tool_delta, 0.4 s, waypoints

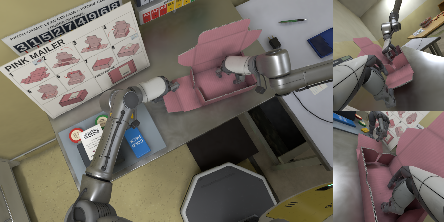R 234 957 407, 0 100 1, -90 0 43, 30, tips 13 17 134, 17 79 135, 7 47 79, -11 43 71. L 8 925 332, 35 91 20, -80 40 -45, 26, tips 15 -21 123, 17 -79 123, 7 -47 80, -11 -44 71. Base. Camera 975, 0 96 28, 100 0 0

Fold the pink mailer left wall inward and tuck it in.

R500498511500500500499t500503500i500503501m500500500r500500500 L503463475515501500494t501493499m501500500r499500500 B500500500
